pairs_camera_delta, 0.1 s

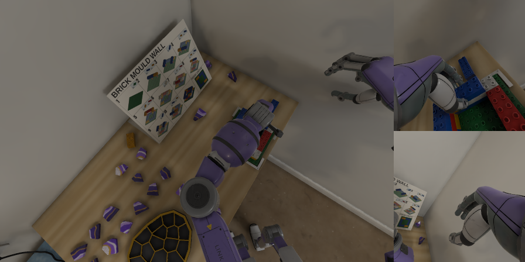R 330 -116 431, -23 -20 95, -36 -89 -27, 39, tips 15 20 124, 24 74 125, 6 74 126, -10 40 66. L 259 -49 755, 3 36 93, -54 79 -29, 25, tips 15 -26 124, 24 -66 125, 6 -66 125, -10 -43 56. Base. Camera 769, -2 -35 -94

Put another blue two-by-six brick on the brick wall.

R: grip=-1 thumb thumb_x=+0 thumb_y=+0 thumb_z=+0 index index_x=+0 index_y=+1 index_z=+0 ring ring_x=+0 ring_y=+0 ring_z=+0 | L: position x=-1 y=-4 z=+4 rotation rx=+0.5 ry=+0.4 rz=+0.9 grip=-15 thumb thumb_x=+4 thumb_y=-36 thumb_z=-14 index index_x=-3 index_y=+19 index_z=-6 middle middle_x=-1 middle_y=+18 middle_z=-7 ring ring_x=+0 ring_y=+1 ring_z=+1 | base forward=+0 left=+0 turn_left=+0.0
